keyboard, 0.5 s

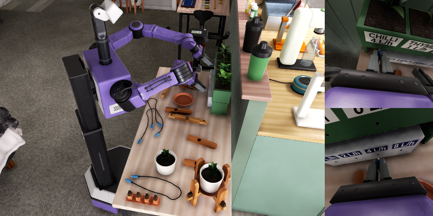R 244 1039 1301, 72 68 -14, -19 0 -98, 11. L 298 960 1476, 72 68 -14, -19 0 -98, 11. Base. Camera 1086, -1 68 73, 100 1 0

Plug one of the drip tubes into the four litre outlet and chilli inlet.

R> d17 f2 s3 l3 x11 L> x11
